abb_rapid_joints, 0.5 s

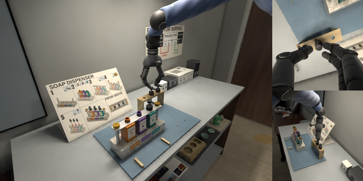R joints 127 9 -124 93 -61 35 99, 792 41 1012, 0 0 -100, 30 95 0, 27, tips 0 -25 176, 15 24 178, -15 24 178. Torso joints 583. Base. Camera 165 552 1341, 77 -48 -42, -54 -84 -3
MoveAbsJ [126.8,9.2,-124.4,92.8,-60.8,34.7,98.8], vmax, fine, tool0;
g_MoveTo 26.6;
Set_thumb [0.0,-25.1,176.3];
Set_index [15.2,24.0,178.1];
Set_middle [-15.2,23.9,177.7];
Set_torso [582.6];
Set_base [0.0,0.0,0.0];

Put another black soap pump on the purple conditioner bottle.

MoveAbsJ [125.5,9.5,-124.2,93.6,-60.5,32.5,100.3], vmax, fine, tool0;
g_MoveTo 27.1;
Set_thumb [0.0,-24.7,176.5];
Set_index [15.2,24.4,178.1];
Set_middle [-15.2,24.1,177.6];
Set_base [0.0,0.2,0.0];
